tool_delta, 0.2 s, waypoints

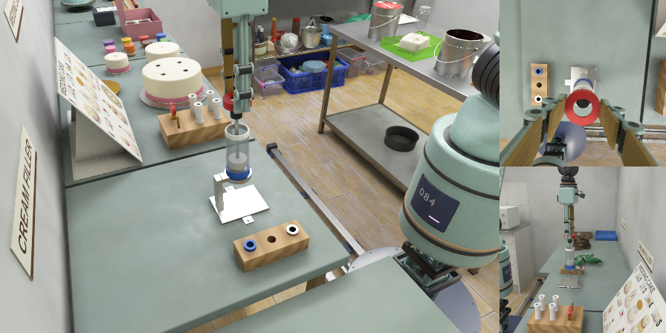R -25 333 649, 0 100 0, -32 0 95, 58. Camera 652, 0 63 78, 100 -1 0

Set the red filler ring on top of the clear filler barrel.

R501500518500501500490
